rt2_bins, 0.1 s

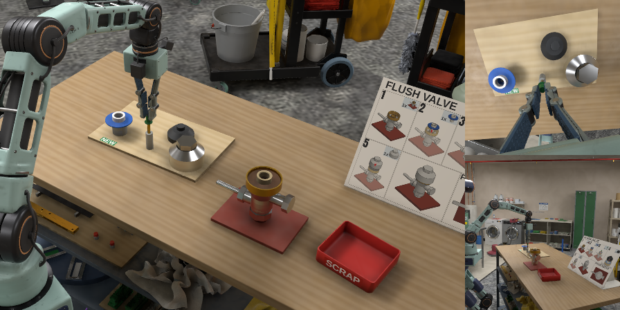R 537 268 134, 0 0 -100, 46 -89 0, 12. Base. Camera -177 -844 1038, 53 57 -62, 76 -65 5

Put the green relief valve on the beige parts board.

0 128 128 126 128 128 128 242 128 128 128
